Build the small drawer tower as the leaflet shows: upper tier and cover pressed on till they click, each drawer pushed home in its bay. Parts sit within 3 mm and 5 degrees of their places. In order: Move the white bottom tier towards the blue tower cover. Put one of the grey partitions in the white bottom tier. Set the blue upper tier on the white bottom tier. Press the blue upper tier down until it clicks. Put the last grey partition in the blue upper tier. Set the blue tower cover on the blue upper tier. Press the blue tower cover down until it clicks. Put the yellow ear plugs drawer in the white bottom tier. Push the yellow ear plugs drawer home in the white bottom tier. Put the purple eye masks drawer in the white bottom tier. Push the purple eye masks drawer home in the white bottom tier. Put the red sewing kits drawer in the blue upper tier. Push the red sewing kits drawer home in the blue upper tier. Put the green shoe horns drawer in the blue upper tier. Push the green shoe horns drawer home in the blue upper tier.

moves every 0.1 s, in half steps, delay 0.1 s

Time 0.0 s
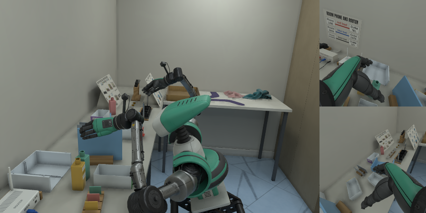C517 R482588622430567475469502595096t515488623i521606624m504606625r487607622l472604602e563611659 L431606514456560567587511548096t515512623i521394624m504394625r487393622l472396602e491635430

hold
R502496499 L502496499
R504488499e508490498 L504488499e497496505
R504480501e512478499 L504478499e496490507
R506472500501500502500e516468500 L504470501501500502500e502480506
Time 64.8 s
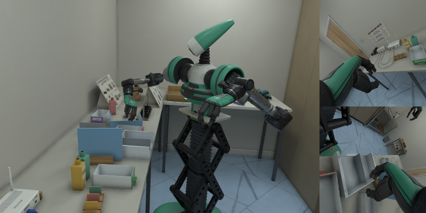C517 R454629628475596488561506421036t515521624i524572625m506572625r490540566l479539559e487588725 L546583489470594484583534545027t515474625i523433625m507433625r490459566l478461559e643593538

R473492535506466501500
R475494534504466502500
R477496534504466502500
R477496532506466503500
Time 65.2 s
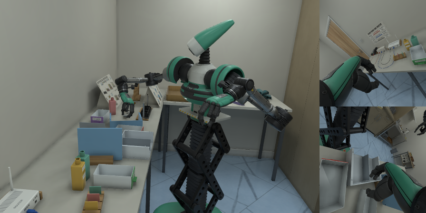C517 R448627637478596484581509442036t515521624i524572625m506572625r490540566l479539559e484587723 L546583489470594484583534545027t515474625i523433625m507433625r490459566l478461559e643593538

R477496530506466503500
R477498530504468504500
R480498526504474504500
R488498519504482502500
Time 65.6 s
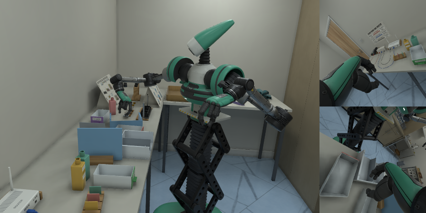C517 R444627643479596482591513461036t515521624i524572625m506572625r490540566l479539559e482588720 L546583489470594484583534545027t515474625i523433625m507433625r490459566l478461559e643593538

R493500511502490502500
hold
hold
hold
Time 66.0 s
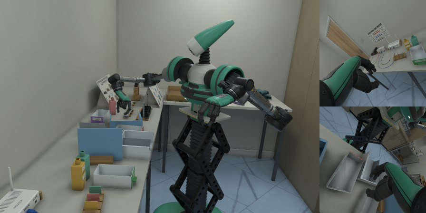C517 R442627645479596482593515468036t515521624i524572625m506572625r490540566l479539559e481588719 L546583489470594484583534545027t515474625i523433625m507433625r490459566l478461559e643593538

B497498497
B489494486
R502498504 B479488472
B469484461
B463481454
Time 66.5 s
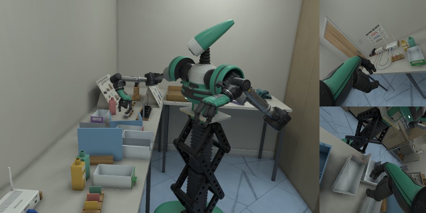C517 R448627661478596484591515461036t515521624i524572625m506572625r490540566l479539559e493588734 L539584498469594487586534538027t515474625i523433625m507433625r490459566l478461559e641593541

B462481452
B466482456
B473486465
B484491478
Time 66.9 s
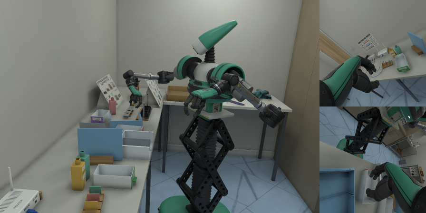C517 R462626692475596486585515449036t515521624i524572625m506572625r490540566l479539559e515587757 L533582519467594489590534527027t515474625i523433625m507433625r490459566l478461559e637593546

hold
hold
hold
hold
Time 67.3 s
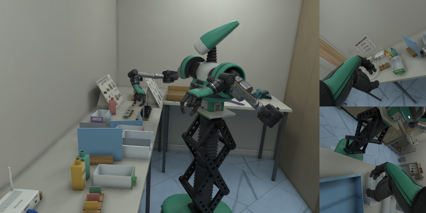C517 R463627694476596487584515448036t515521624i524572625m506572625r490540566l479539559e518587759 L530584519467594491591534526027t515474625i523433625m507433625r490459566l478461559e636593547

hold
hold
hold
hold
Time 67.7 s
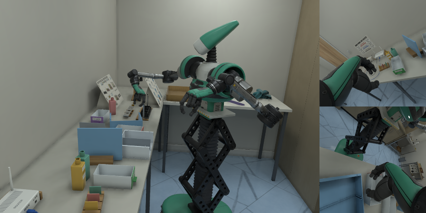C517 R464626695475596487584515448036t515521624i524572625m506572625r490540566l479539559e518588759 L531583521467594490590534526027t515474625i523433625m507433625r490459566l478461559e636593547

R491500497500496500500
R484498497501488502500
R477496499503480501500
R473498502503474503500
